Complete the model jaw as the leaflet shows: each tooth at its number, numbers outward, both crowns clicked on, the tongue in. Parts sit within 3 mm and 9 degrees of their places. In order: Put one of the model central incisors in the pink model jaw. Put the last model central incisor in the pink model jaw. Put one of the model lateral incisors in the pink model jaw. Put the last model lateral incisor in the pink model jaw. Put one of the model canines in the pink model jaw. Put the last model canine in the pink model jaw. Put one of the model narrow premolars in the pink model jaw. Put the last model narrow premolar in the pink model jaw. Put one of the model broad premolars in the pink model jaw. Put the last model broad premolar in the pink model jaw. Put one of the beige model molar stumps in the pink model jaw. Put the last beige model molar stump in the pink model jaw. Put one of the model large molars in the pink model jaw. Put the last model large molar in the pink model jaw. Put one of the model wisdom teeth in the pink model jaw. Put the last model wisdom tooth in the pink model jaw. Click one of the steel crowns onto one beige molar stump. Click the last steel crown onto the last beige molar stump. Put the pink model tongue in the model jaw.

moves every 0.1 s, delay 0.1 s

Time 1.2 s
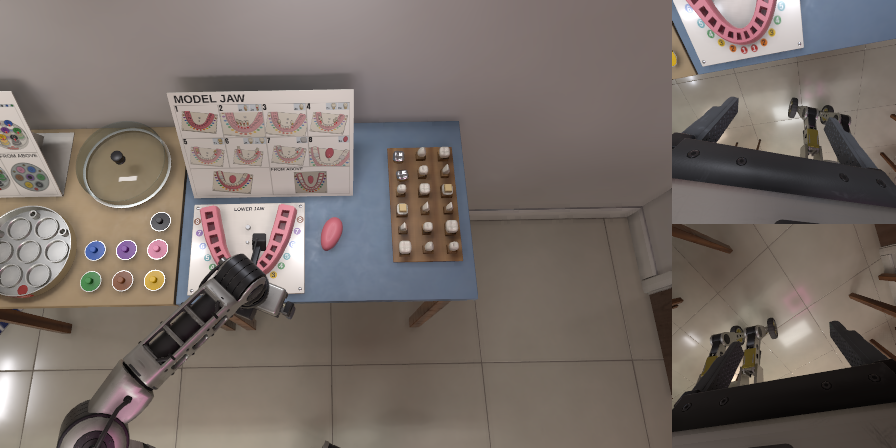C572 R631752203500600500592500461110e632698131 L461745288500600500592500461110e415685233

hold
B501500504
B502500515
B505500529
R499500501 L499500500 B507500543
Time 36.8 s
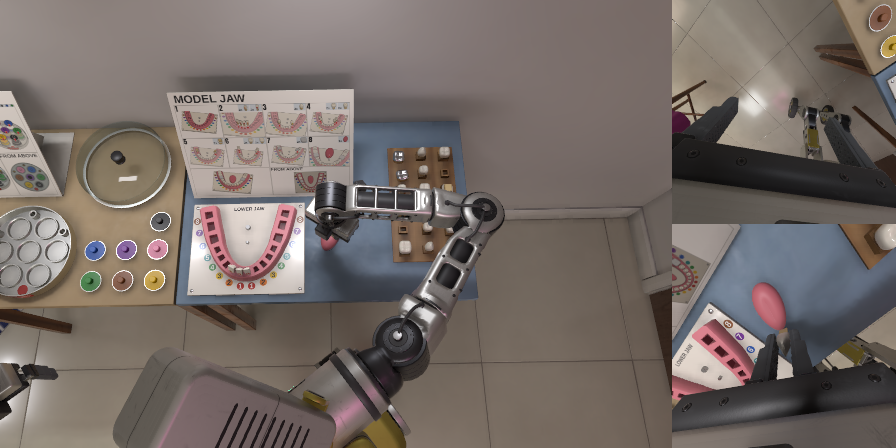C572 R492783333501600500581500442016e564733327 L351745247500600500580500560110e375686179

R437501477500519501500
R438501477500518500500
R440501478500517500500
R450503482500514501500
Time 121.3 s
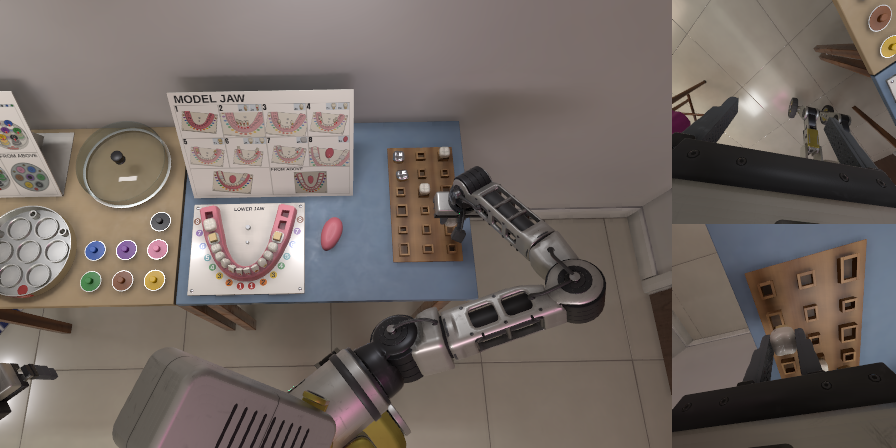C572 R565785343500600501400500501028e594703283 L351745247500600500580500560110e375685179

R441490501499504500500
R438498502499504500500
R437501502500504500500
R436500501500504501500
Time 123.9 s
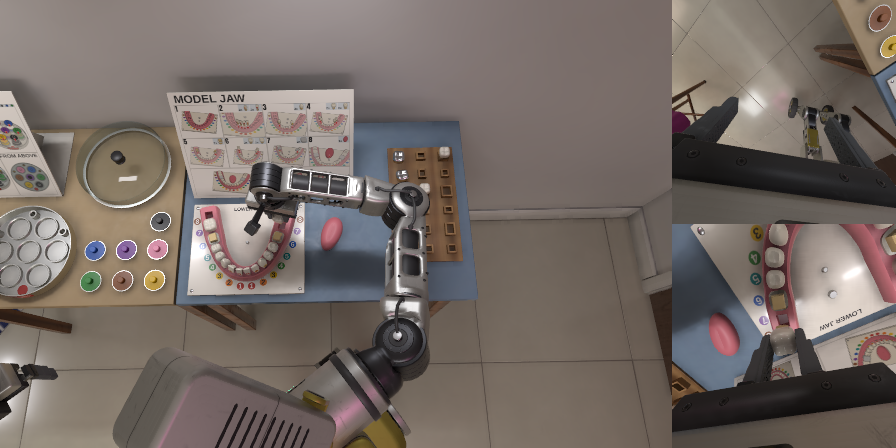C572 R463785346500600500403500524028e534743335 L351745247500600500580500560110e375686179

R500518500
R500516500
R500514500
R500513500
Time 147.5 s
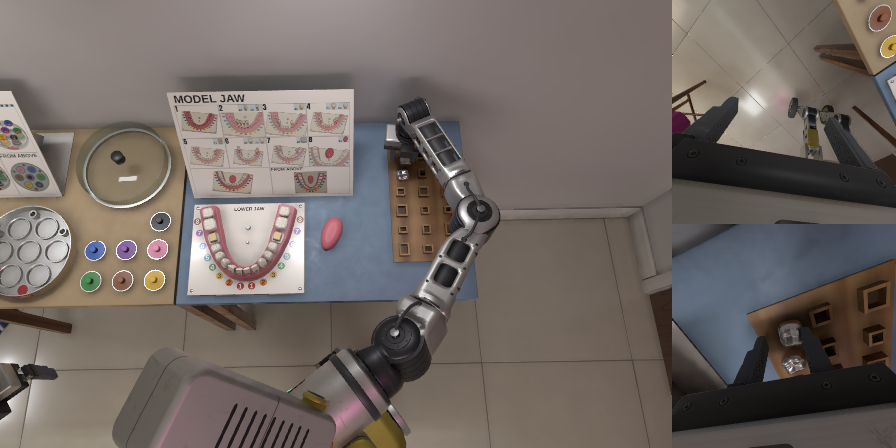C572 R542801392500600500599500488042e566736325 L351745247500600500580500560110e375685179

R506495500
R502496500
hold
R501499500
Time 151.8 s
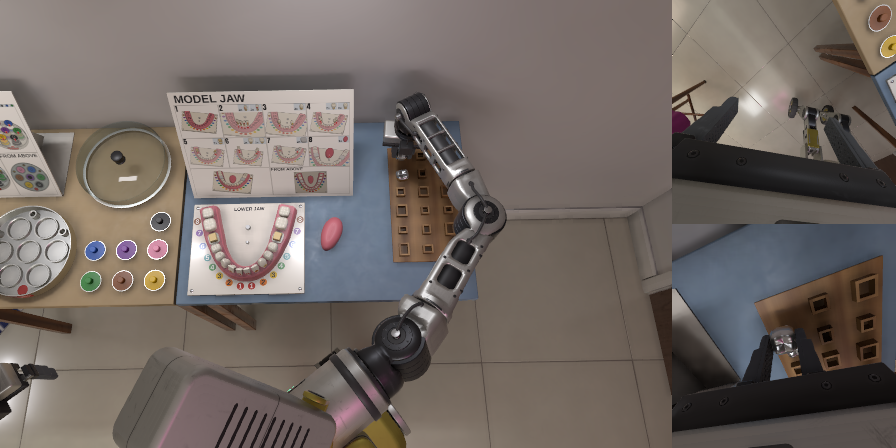C572 R539791390500600501599501489029e568733324 L351745247500600500580500560110e375685179

R446473474500495499500e491494507
R444486472499495500500
R443495471499495501500
R443499471500496500500
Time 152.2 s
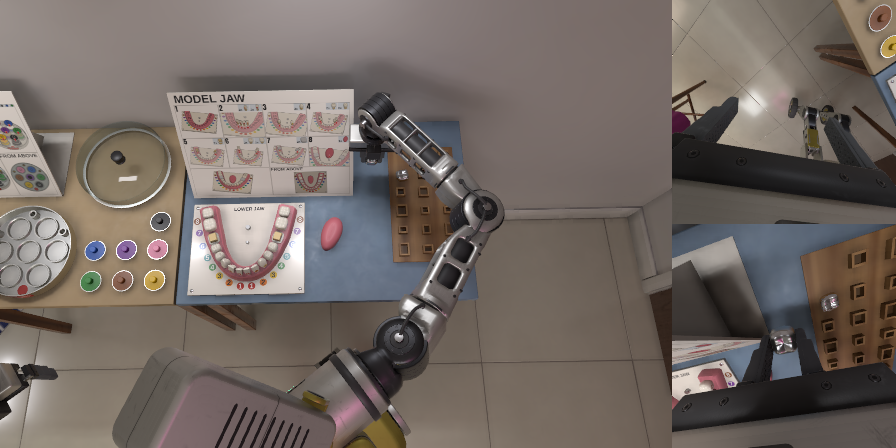C572 R517778379500600500600500496029e565730326 L351745247500600500580500560110e375685179

R443500471500496500500
R443500471499496500500
R444501471499496501500
R444501471500495501500
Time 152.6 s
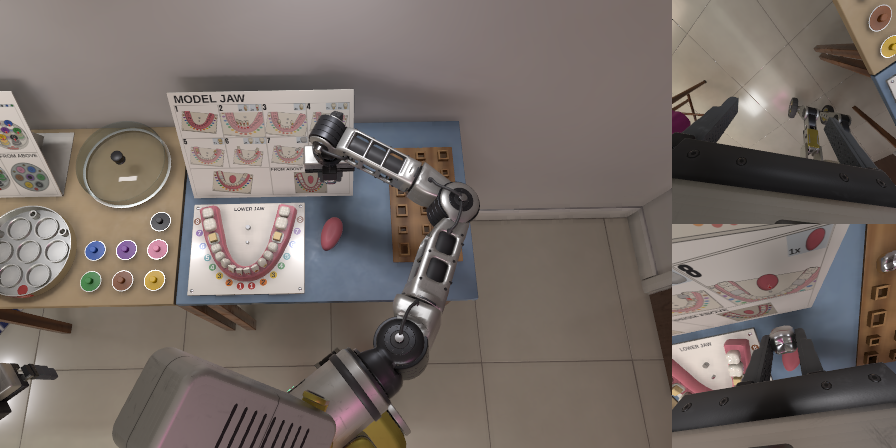C572 R492778367501600500600499502029e554733332 L351745247500600500580500560110e375685179

R444500472500495500500
R444500472500496500500
R444500472500496500500
R444500472500495501500
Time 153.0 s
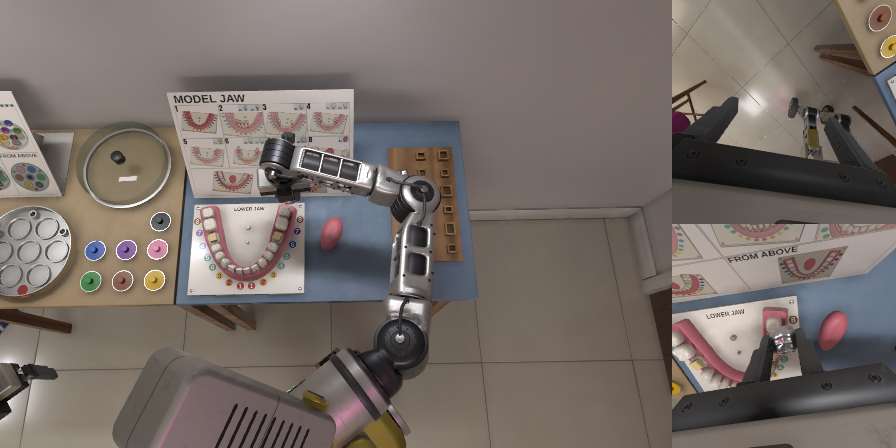C572 R467778354501600500600500509029e535736336 L351745247500600500580500560110e375685179

R443500473500494501500
R443500474500494500500
R443502476500494500500
R445505480500493501500
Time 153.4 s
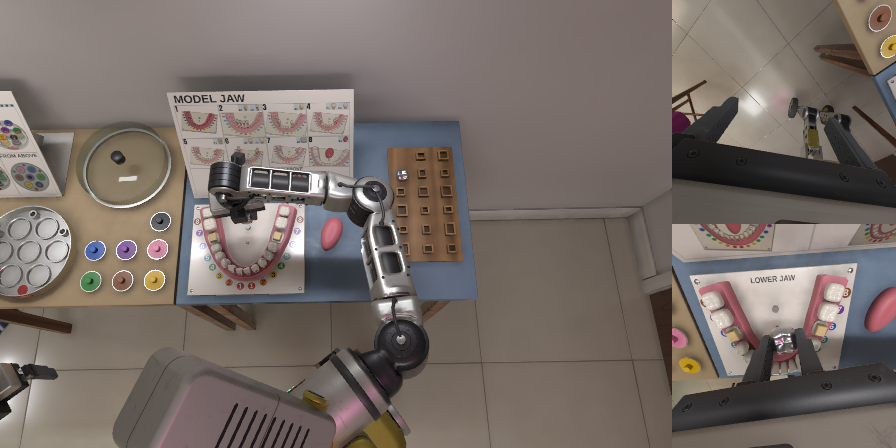C572 R442778343501600500598499517029e512736336 L351745247500600500580500560110e375685179

R455514489500492501500
R469522497501492501500
R485521502501495501500
R496516503500498501500
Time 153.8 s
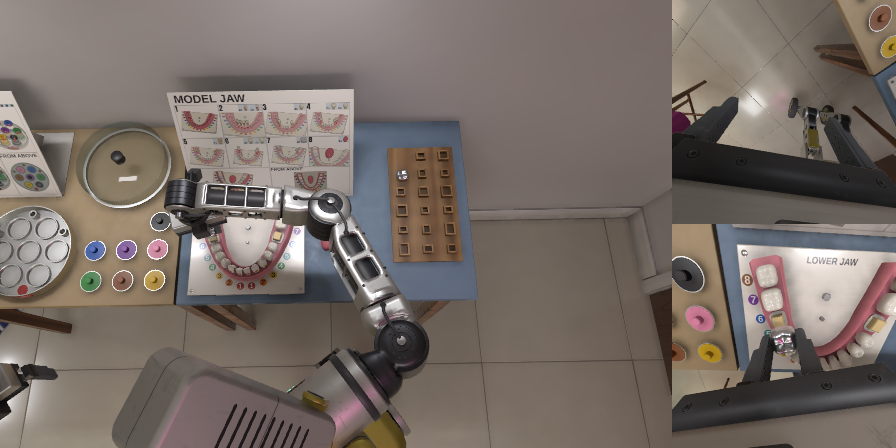C572 R422784337501600500596499528029e493737329 L351745247500600500580500560110e375685179

R500508502
hold
hold
R501506500
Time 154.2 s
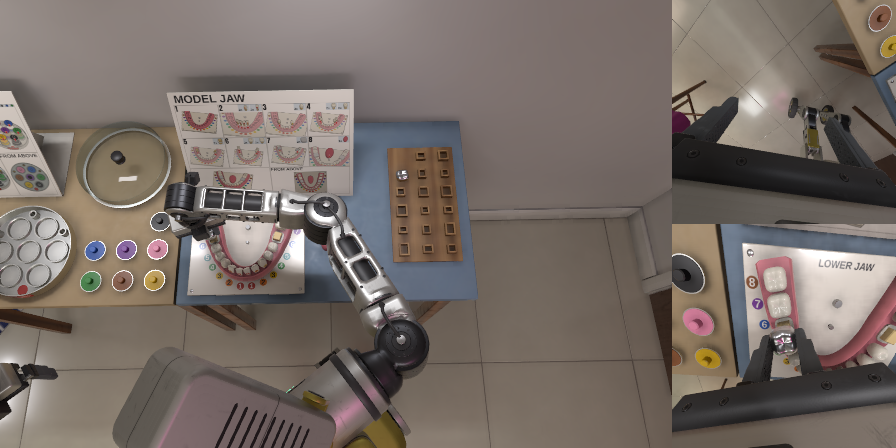C572 R421788338500600500595500530029e492738329 L351745247500600500580500560110e375685179

R501511500
R500513500
R500511500
R500510500
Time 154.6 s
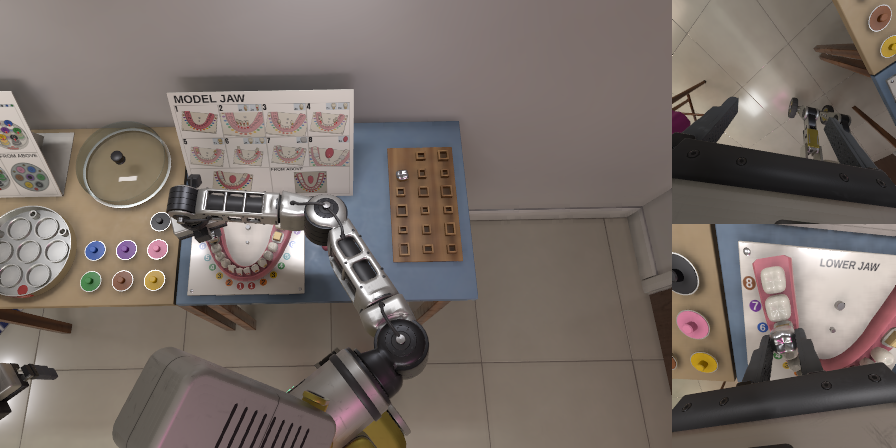C572 R421792338500600500595500530029e492740328 L351745247500600500580500560110e375685179

R500509500
R500509500
R500508500
R500505500
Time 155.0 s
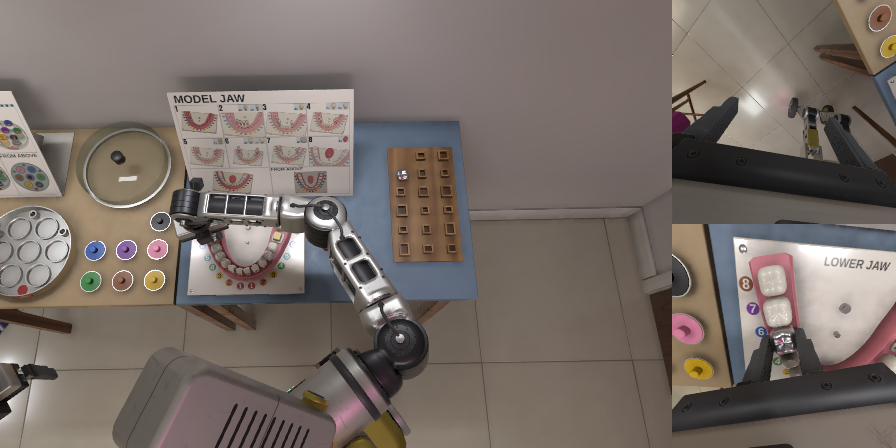C572 R421796338500600500595500530029e492742328 L351745247500600500580500560110e375685179

hold
hold
R500501501
hold
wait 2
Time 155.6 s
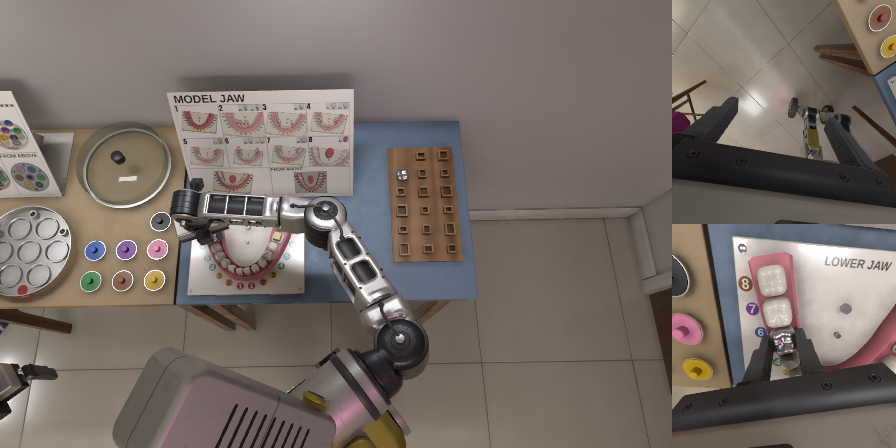C572 R421796338500600500595500530029e492742328 L351745247500600500580500560110e375685179

R500500500
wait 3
R500500500500500500510
R500500500500500500508
hold
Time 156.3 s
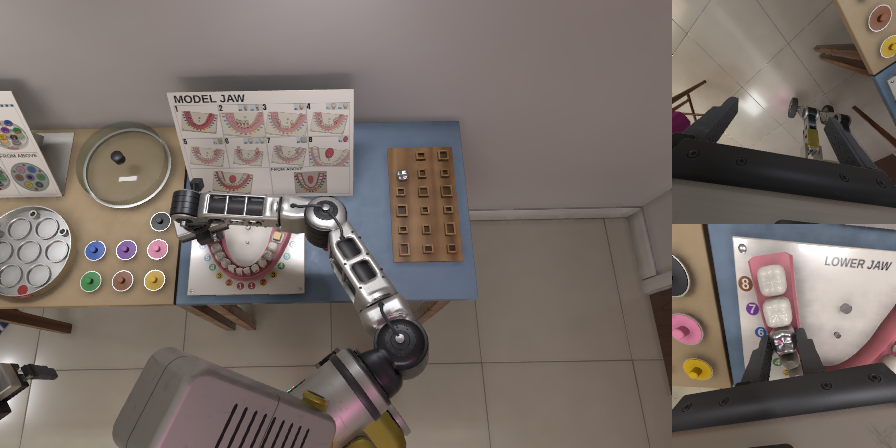C572 R421796338500600500595500530039e492742328 L351745247500600500580500560110e375685179

hold
R500499500
R500493500
R501483501
R507469503500503500500
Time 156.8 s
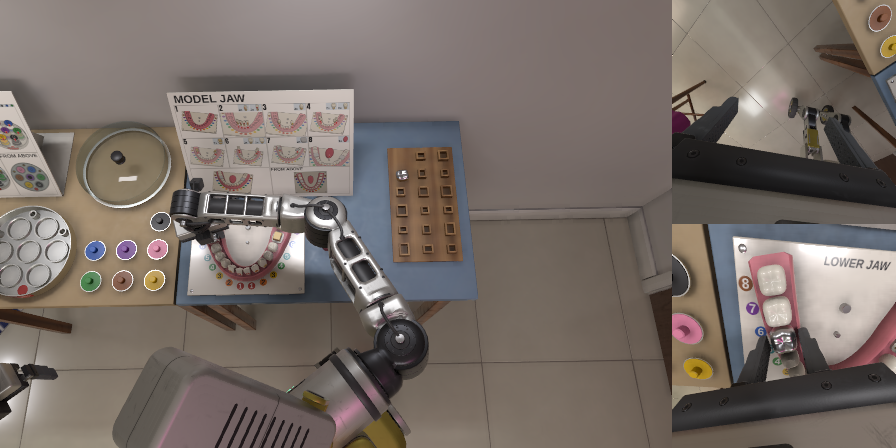C572 R421795338500600500595500530037e492741328 L351745247500600500580500560110e375685179

R517461506500507500503
R534470513500514500500
R549484518500520500500
R559495522499524499500
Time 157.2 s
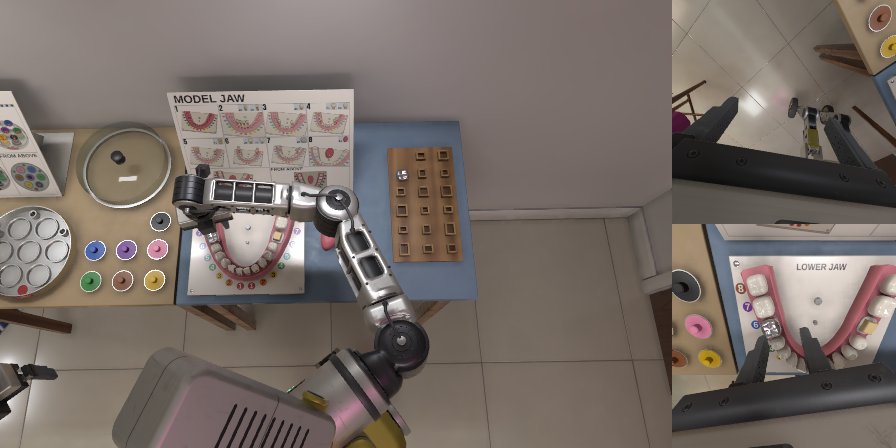C572 R429781341500600501598500519040e500736333 L351745247500600500580500560110e375685179

R563499523499525499500
R563500523500526500500
R564501523500526500500
R564501523499526499500
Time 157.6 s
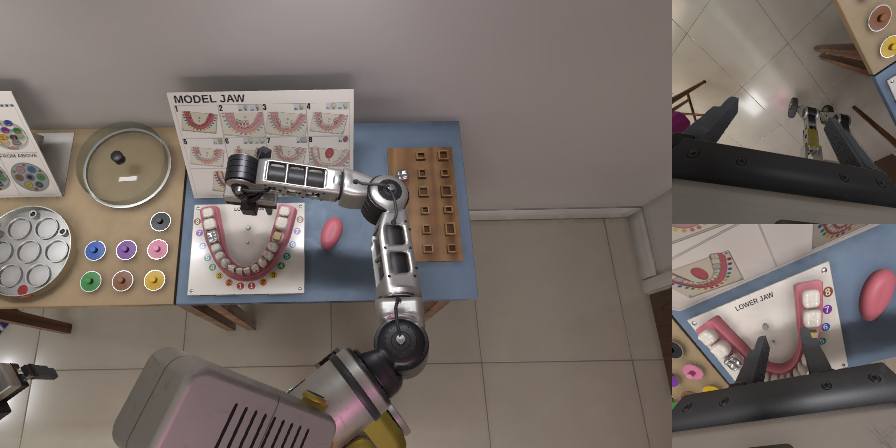C572 R456779350500600501598501481040e526737337 L351745247500600500580500560110e375685179

R563501523499526499500
R562500523500526500500
R563500523500526500500
R563500523500526499500
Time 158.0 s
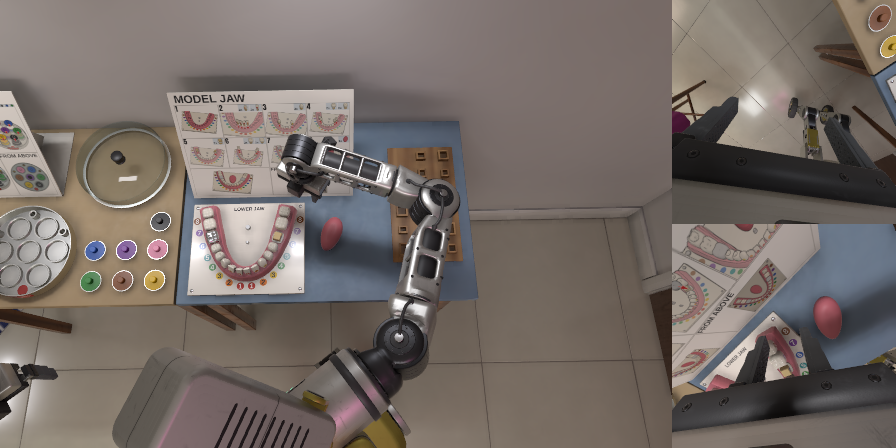C572 R484780360500600500583500444040e550735333 L351745247500600500580500560110e375685179

R563500523500526499500
R563500523500525500500
R563503523500525500500
R562510523500526500500
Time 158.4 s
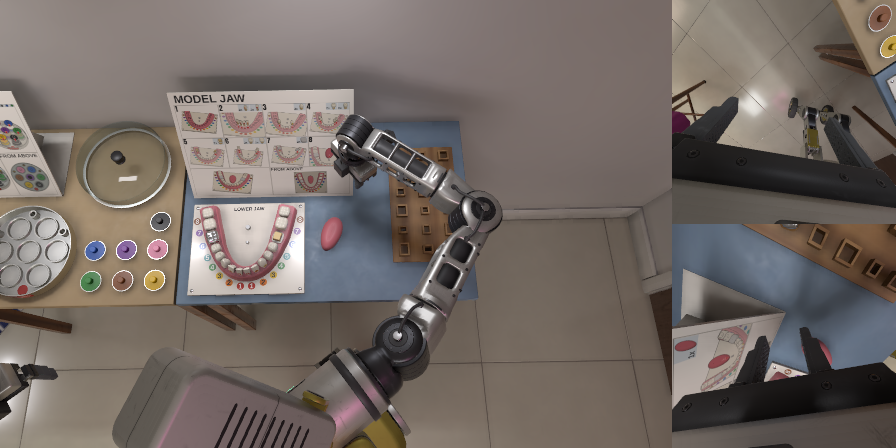C572 R512780370500600500555500417040e567731325 L351745247500600500580500560110e375685179

R559520522500524500500
R549532518500520499500
R536538513500515499500
R519531507500508500500
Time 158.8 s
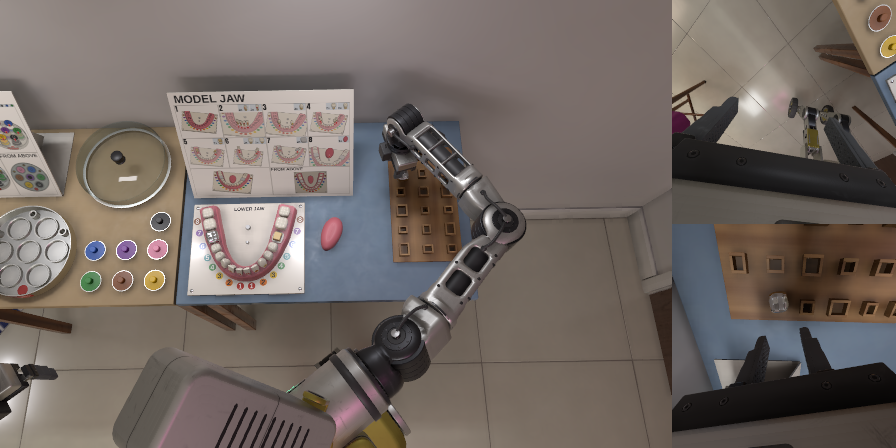C572 R537788379500600500522500403040e576729318 L351745247500600500580500560110e375685179

R507520502
R501509500
hold
hold
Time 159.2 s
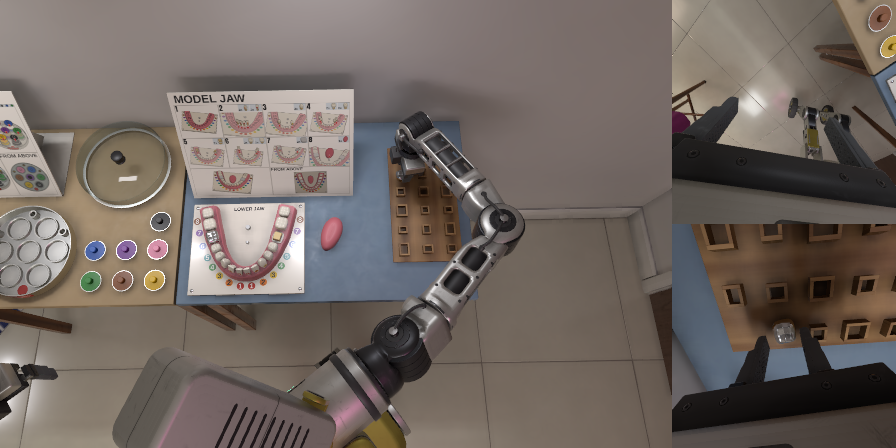C572 R542798381500600500515500401040e576731318 L351745247500600500580500560110e375685179

R499508500
R499515500500501500500
R499517500
R500513500
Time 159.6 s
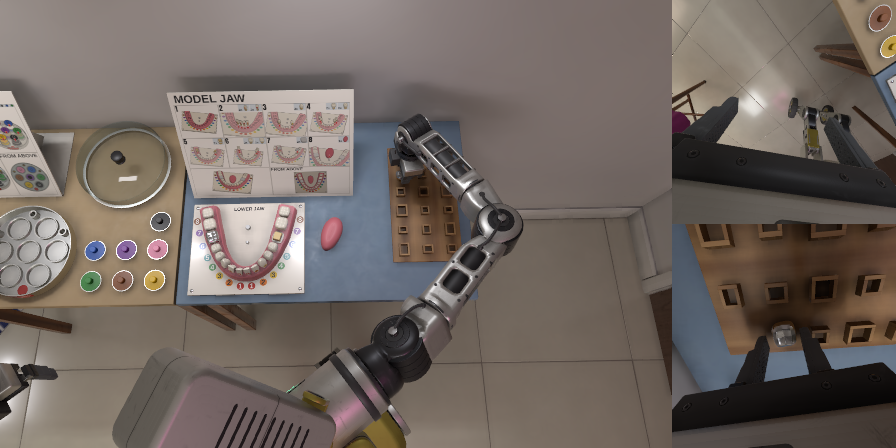C572 R542801381500600500515500401040e575732319 L351745247500600500580500560110e375685179

R500507500
R500502500
hold
R500500500501500500460
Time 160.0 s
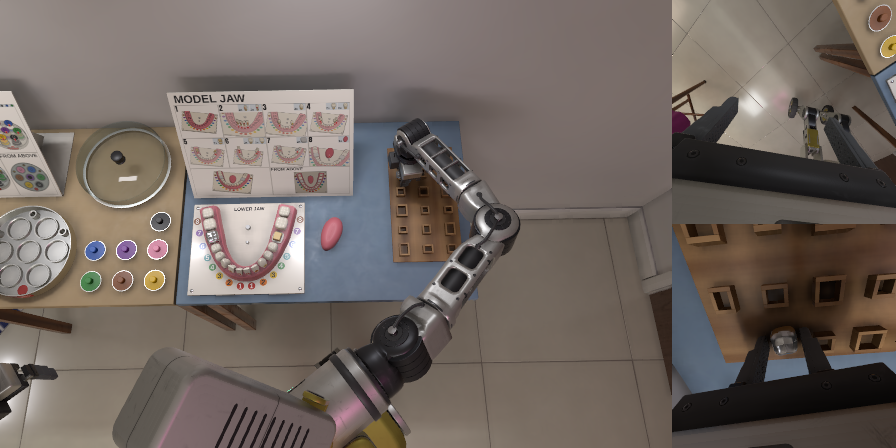C572 R542805381500600500514500401040e575733319 L351745247500600500580500560110e375685179

hold
hold
R500500500
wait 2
R500492500
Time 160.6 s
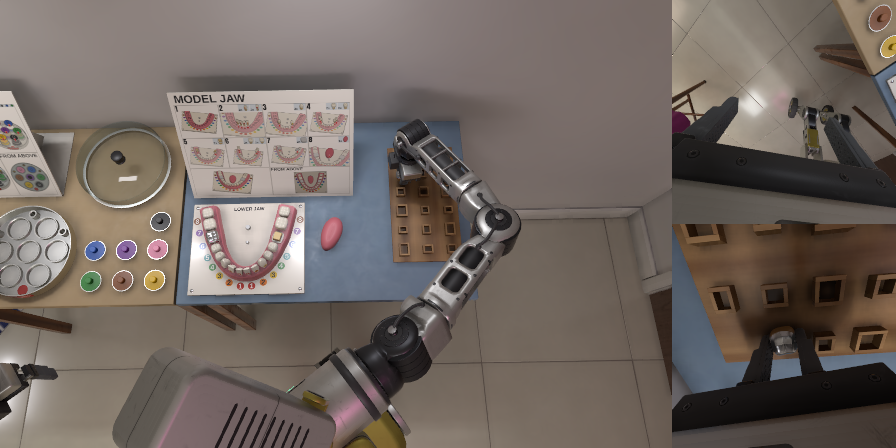C572 R542805381500600500514500401029e575732319 L351745247500600500580500560110e375685179

R498482499
R491469496500497500500
R482461490499493500500
R468465483499487500500
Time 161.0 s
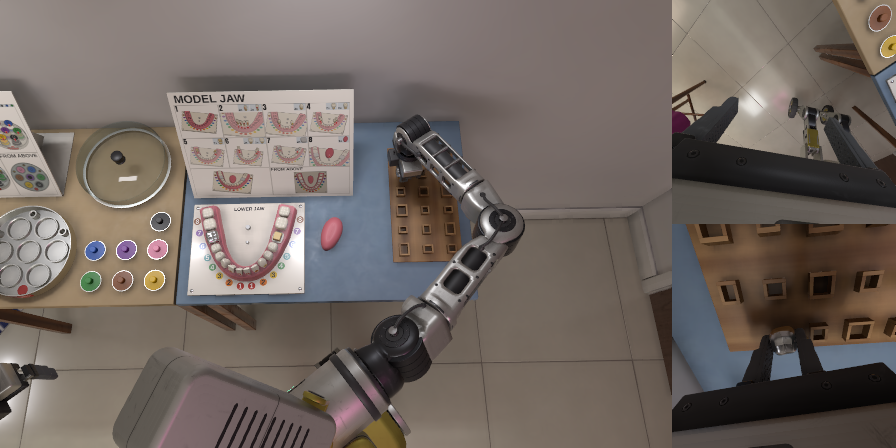C572 R540797380500600501516501401029e576731318 L351745247500600500580500560110e375685179

R456475476500482500500
R448488472500480499500
R446496470499479500500
R445500470499478500500e480506515
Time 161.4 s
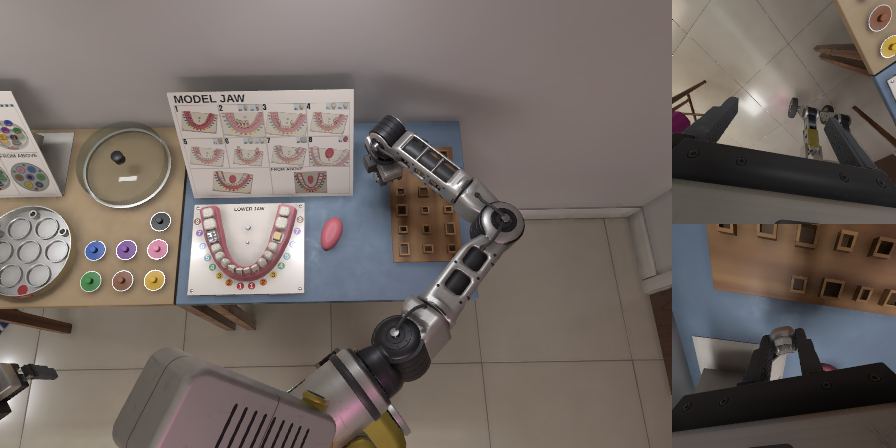C572 R522786370500600501540501408029e574730320 L351745247500600500580500560110e375685179

R446500471500478500500e476508516
R446500471500478500500e471511517
R446501470499479500500
R446500470499479501500
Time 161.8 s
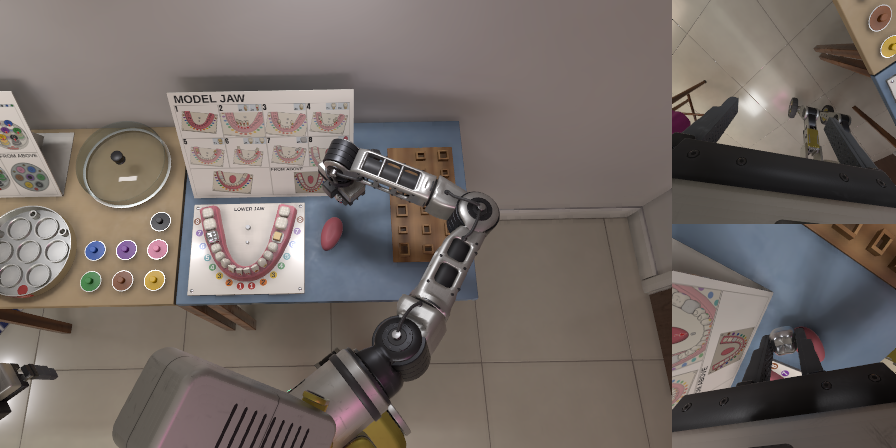C572 R498786358501600500568500427029e563734327 L351745247500600500580500560110e375685179

R446501470500478501500
R446501471500478500500
R449501473500480500500
R460503478500484501500
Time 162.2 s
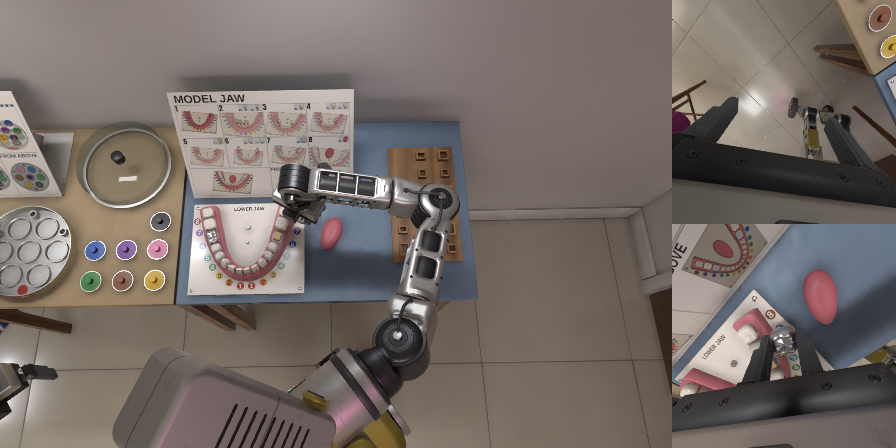C572 R474786345500600500588500453029e545739334 L351745247500600500580500560110e375685179

R472505485500489501500
R485505492500494500500
R495504498
R500502500
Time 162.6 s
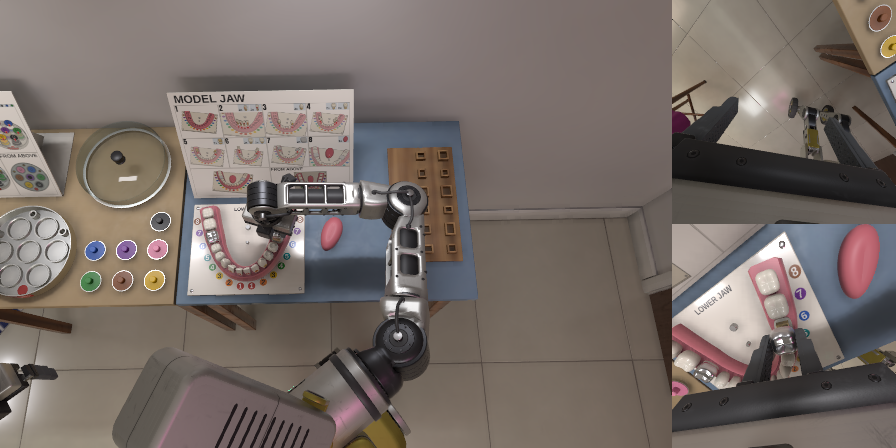C572 R461788338500600500595500469029e532742335 L351745247500600500580500560110e375685179

hold
hold
R500500500
R500501500
R500505500
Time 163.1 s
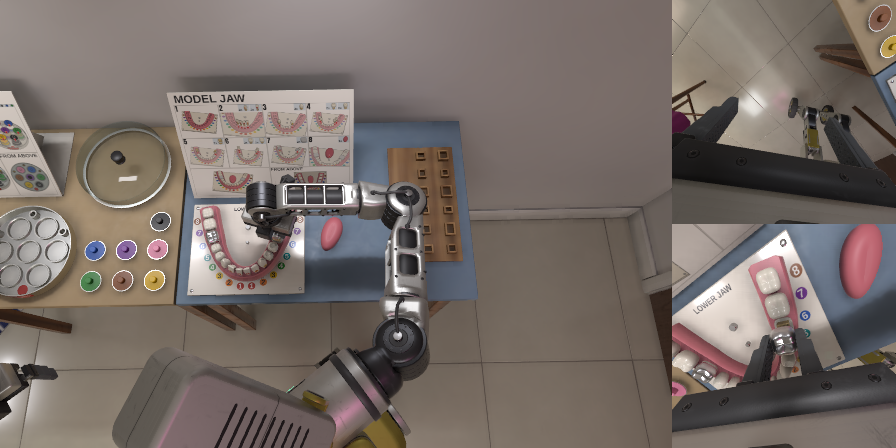C572 R461788338500600500595500470029e532742335 L351745247500600500580500560110e375685179

R500510500
R500512500
R500511500
R500510500
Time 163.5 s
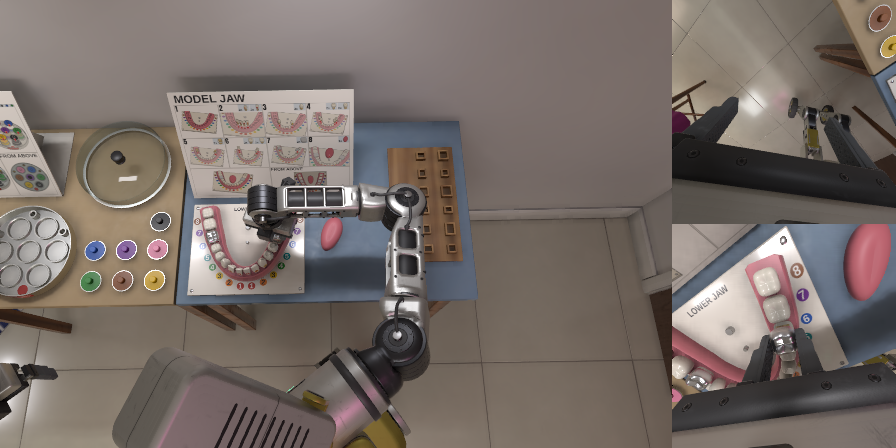C572 R461793338500600500595500470029e533744335 L351745247500600500580500560110e375685179

R500509500
R500509500
R500508500
R500505500
